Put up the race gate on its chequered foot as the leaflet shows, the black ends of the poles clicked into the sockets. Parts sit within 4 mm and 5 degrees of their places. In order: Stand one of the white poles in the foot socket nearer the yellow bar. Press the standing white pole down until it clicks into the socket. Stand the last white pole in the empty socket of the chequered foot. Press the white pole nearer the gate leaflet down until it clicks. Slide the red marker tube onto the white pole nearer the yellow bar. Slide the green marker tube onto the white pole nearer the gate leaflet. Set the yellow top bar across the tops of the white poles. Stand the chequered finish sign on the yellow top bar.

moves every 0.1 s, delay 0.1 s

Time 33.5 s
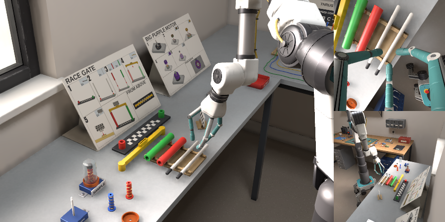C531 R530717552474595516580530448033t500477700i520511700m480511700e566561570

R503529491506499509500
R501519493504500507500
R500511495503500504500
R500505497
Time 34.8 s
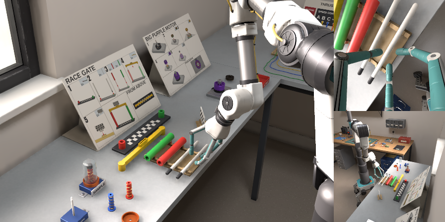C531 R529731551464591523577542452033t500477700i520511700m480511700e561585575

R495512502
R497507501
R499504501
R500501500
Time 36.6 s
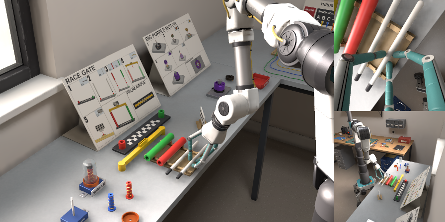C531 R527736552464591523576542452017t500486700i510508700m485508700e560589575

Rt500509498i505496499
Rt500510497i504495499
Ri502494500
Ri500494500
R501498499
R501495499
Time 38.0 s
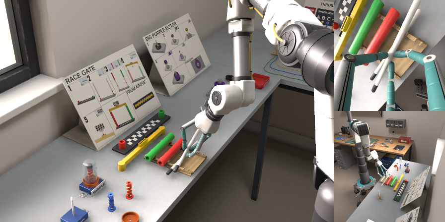C531 R519724555463588531579547461016t500491699i512510700m487513702e561581574

R471480507522489501500
R469480507522488501500
R467479508522488500500
R466480509522489500500
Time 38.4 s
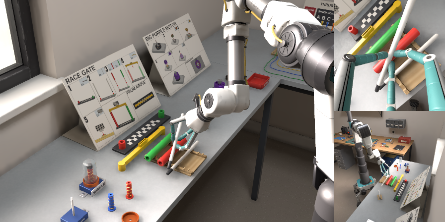C531 R509717559458578546583554484016t500491699i513508700m488514702e558586574

R464480510522489501500
R464480510522489501500
R464481510522488501500
R464482511522489501500
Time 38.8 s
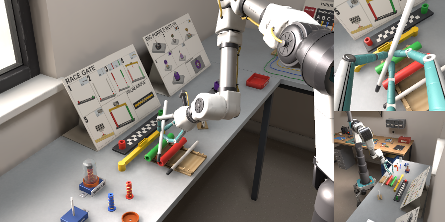C531 R496710563451565558584554509016t500491699i513508700m488514702e556593574

R465484510522489501500
R466485511522489501500
R467486510522488500500
R468488510522488500500
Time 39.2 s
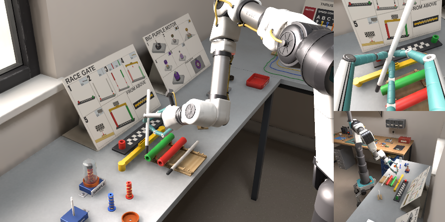C531 R484703568443549566581549533016t500491699i513508700m488514702e553600574

R470490510522488500500
R472493510522488501500
R475495509522488501500
R477497508522488501500
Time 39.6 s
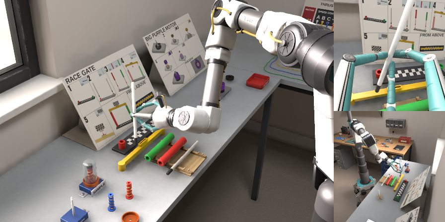C531 R472699572434533568575537555016t500491699i513508700m488514702e552606573

R480501507522489500500
R483504507522489500500
R487507506521489500500
R491510505520489501500
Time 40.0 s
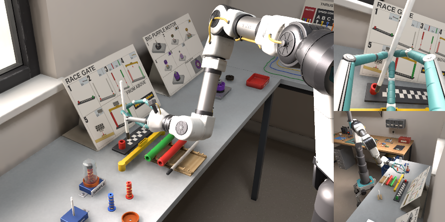C531 R464698575425516565566520572016t500491699i513508700m488514702e551614571

R495510503518490501500
R498509501514492500500e496516494
R500505500509495500500
hold
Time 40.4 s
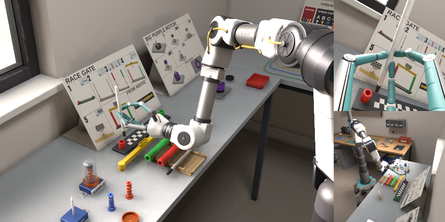C531 R461701576418502557557503582016t500491699i513508700m488514702e550621569

R501500499
R501499499
hold
hold
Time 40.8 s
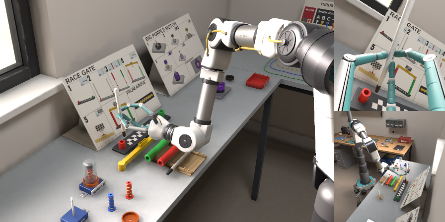C531 R460702576417500556556500583016t500491699i513508700m488514702e549622569

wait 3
R502498500
hold
hold
R501498499
hold
hold
R501497499498500500500
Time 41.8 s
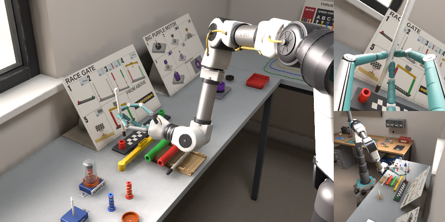C531 R461702576417500556556500583016t500491699i513508700m488514702e549622569

R500497499495500501500
R499496499489500502500
R499497499485500503500
R499497499486500503500
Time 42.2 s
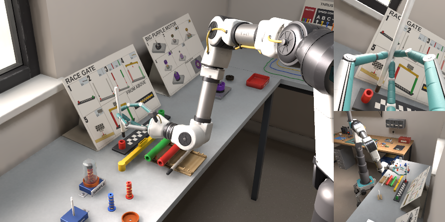C531 R460701576417503556556507583016t500491699i513508700m488514702e549621569

R500498498489500502500
hold
R501498499497500501500
hold
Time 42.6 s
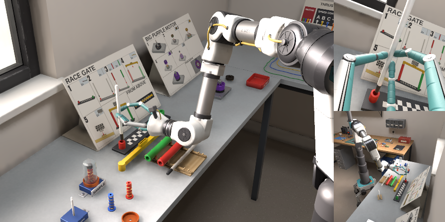C531 R460701576417508555555519581016t500491699i513508700m488514702e550617570

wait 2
R501499499
R501500500499500500500
R501502500
R501504500
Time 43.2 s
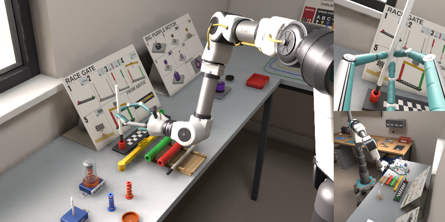C531 R460702576417508555555520581016t500491699i513508700m488514702e550617570

R501506499
R501506499
R501506499
R501505499
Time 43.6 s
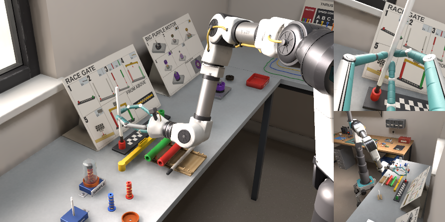C531 R460704576417509555555520581016t500491699i513508700m488514702e550619570

R501506499
R501506499
R501506500
R501505500
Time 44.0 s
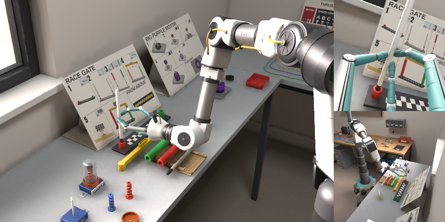C531 R460707576417509555555520581016t500491699i513508700m488514702e550621569

R502505499
R502506499
R501506499
R501505499
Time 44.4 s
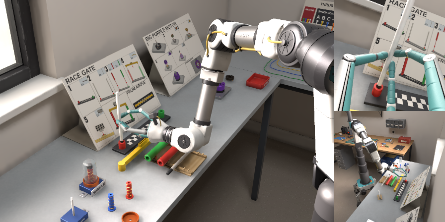C531 R460709576417509555555520581016t500491699i513508700m488514702e549623568

R501503499
hold
hold
R501499500t500504500i495493498m500497500
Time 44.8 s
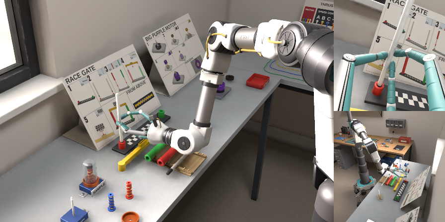C531 R460710576417508555555520581016t500491699i513508700m489514702e549624568

R502496500t500502500i498498499m500499500
R502485501t500500499i500501500m499500500
R501471501500500499500t500500499i501501500m498501500
R501454501t500499499i502501500m498501500
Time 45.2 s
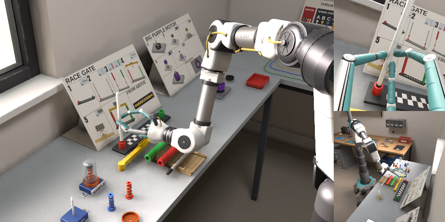C531 R460708576417509555555520581018t500489700i514509700m488514702e549623568

R501443499t500498500i503501500m497501500
R501437499t500494500i505502500m494502499
R501439501t500491500i506503499m493500498
R504451506i503501499m496498498
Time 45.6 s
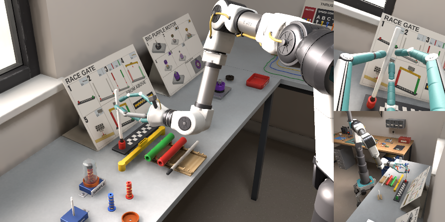C531 R460690577417510555556520581027t500484699i518511700m483516702e552609572

R506465511i500499499m499496498
R507481513
R506492513
R504498508m500499500
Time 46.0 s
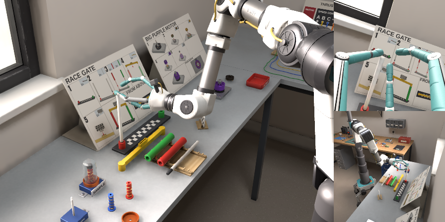C531 R461679580417510555556520581031t500479699i519511699m481512699e555596574

hold
hold
hold
hold
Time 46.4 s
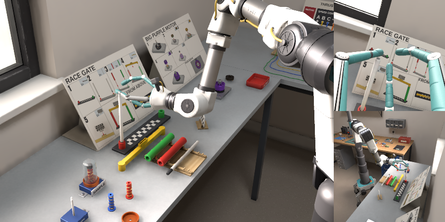C531 R462679582417510555555520581031t500479699i519511699m481511699e555595574

R502500499
R501502499
R501504499
R501505499
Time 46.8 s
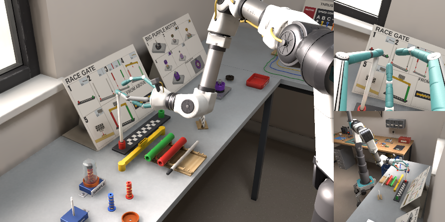C531 R462680582417510555555520581031t500479699i519511699m481511699e555595574

R501506499
R501507499
R501509499
R502511499
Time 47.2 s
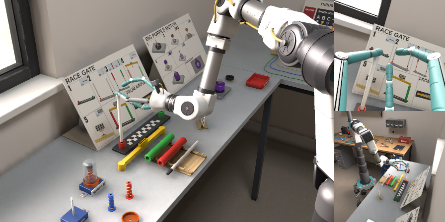C531 R462681582417508555555520581032t500477700i519511699m481511699e555597574

R502513499
R502514499t500504499
R501516499t500506499
R501518499t500508499
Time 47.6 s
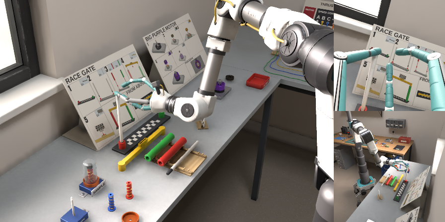C531 R462682582417507555555521581032t500476700i519511699m481511699e554598574

R500520498
R500523498t500506499
R500525498
R497501501500500499500t500507499
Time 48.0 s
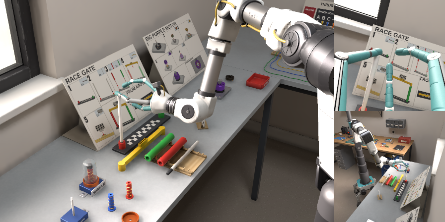C531 R462682582417505555555523581032t500476700i519511699m481511699e554600574

hold
Rt500508498
hold
R501503499t500506499
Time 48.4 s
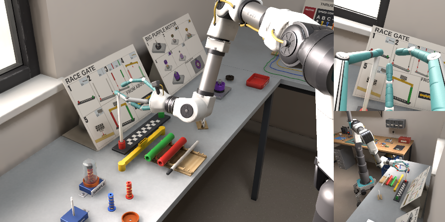C531 R461681583417506555554524580031t500479699i519511699m481511699e554599574

hold
R502501499501500498500t500504499i501501500m499500500
R503497498501500497500t500503499
R508492495501500496500
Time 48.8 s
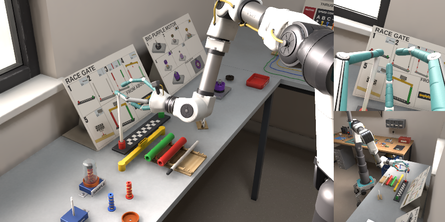C531 R461681583417506555555523581030t500480699i520511699m481511699e554599574

R517487489500501496500t500501499
R527488483498502496500
R535493479494504497500t500497501
R537500479489506498500t500496501
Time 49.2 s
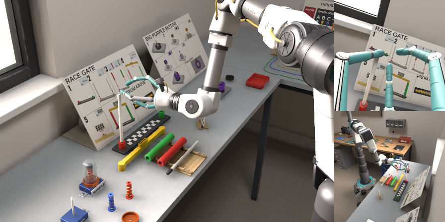C531 R467679579418511556557521580030t500481698i520512699m480511699e555594574

R536505480484509499500
R534509482481511499500
R534512482480512499500
R534514483480512499500
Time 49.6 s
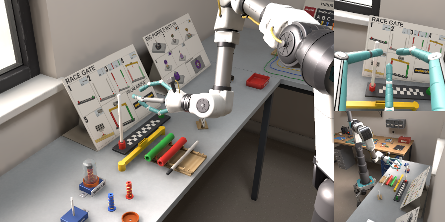C531 R479682573424523560565534568033t500477699i520512699m480511699e556590574

R535516483480512498500
R536518484480512498500
R536520484480512498500
R536521484479512498500
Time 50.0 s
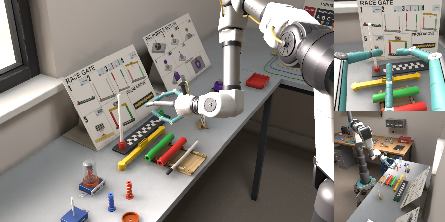C531 R491689568433539563573547549033t500477699i520512699m480511699e557589574

R535522484479512498500
R534523485479512498500
R533524486480512498500
R532525488480512498500
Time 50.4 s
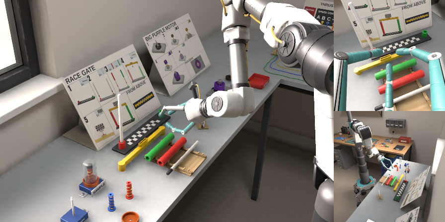C531 R503698563442555560579555526033t500477699i520512699m480511699e557588574

R530525489480512498500
R528525489479512498500
R525525490479511498500
R523525492479511498500
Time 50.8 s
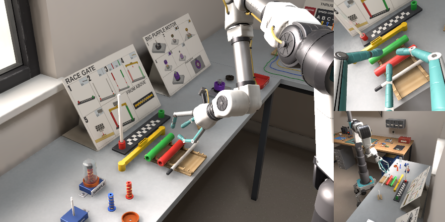C531 R514708558451569553582557501033t500477699i520512699m480511699e558587574

R520525494480512498500
R517524496479512498500
R513524497479512498500
R508522500479511498500e510487500
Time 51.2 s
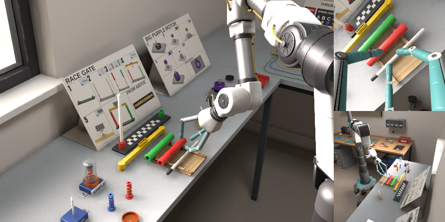C531 R521717556459581541581553477033t500477699i520512699m480511699e559583574

R504521501480511498500
R502517502483510499500
R501512502487508499500
R500507501491505499500
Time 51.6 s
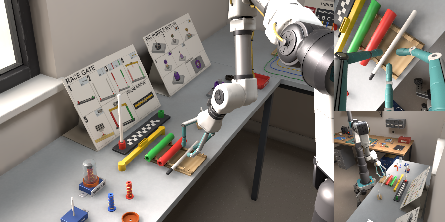C531 R522725555464589527578545456033t500477699i520512699m480511699e562580574

R500503500
hold
hold
hold
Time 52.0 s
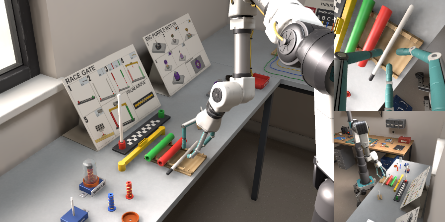C531 R522727555465591523577541451033t500477699i520512699m480511699e563579574

hold
hold
R500499499
R499500499
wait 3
R499502499
R498506501500499501500
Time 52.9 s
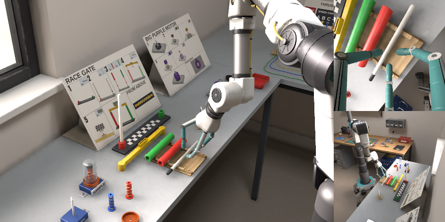C531 R522727555465591523577541451033t500477699i520512699m480511699e563579574

R495512503
R494517504
R493518504
R494516504
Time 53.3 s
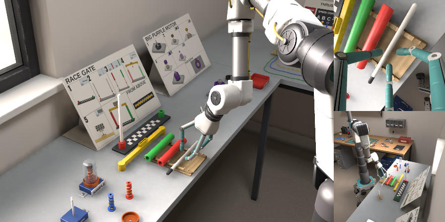C531 R521730556464591522577542452033t500477699i520512699m480511699e562582575

R495512503
R497508501
hold
hold
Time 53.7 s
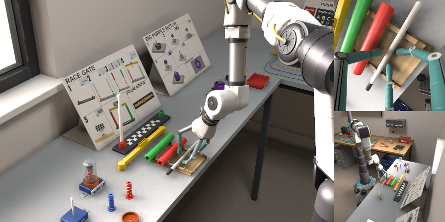C531 R519735558464591522577542452033t500477699i520512699m480511699e560587575

hold
Rt500503501i496498501m504498500
hold
Rt500503501m505498500
Rt500505500i497498501m505497500
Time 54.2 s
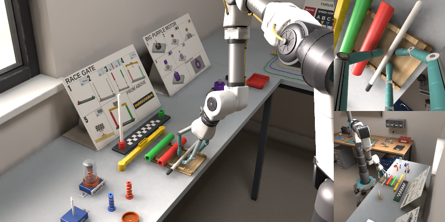C531 R518736558464591522577542452027t500480700i517510700m483509699e560587575

Rt500506500i495497500
Rt500506499i494497499
Rt500506499i495497499m502499500
Rt500507499i497498499m503498500
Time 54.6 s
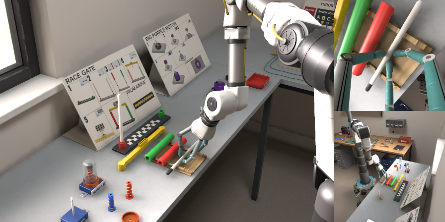C531 R518736558464591522577542452017t500485700i512507700m487507700e560587575

Ri498498499
Rt500508498i498497498m504496499
Rt500509497i499497498
Rt500510497i500496499m503495498
Rt500510497m502494498
hold
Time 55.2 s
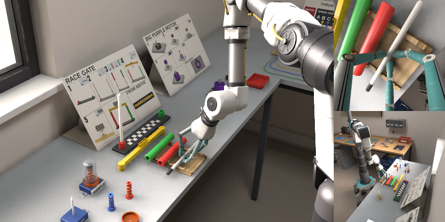C531 R518736558464591522577542452014t500487700i512507699m489507700e560587575

R501498499
R501494499
R501488499502499500500
R500479500504499500500
R499472501507498499500
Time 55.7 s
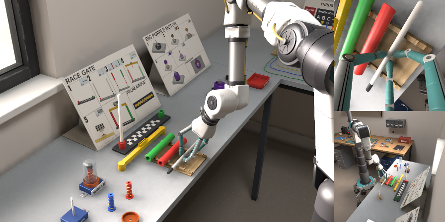C531 R519734558464591523577542452014t500487700i512508699m489508700e560586575

R497466503512497497500
R497464507516495496500
R496464512519494495500
R494466518521494495500
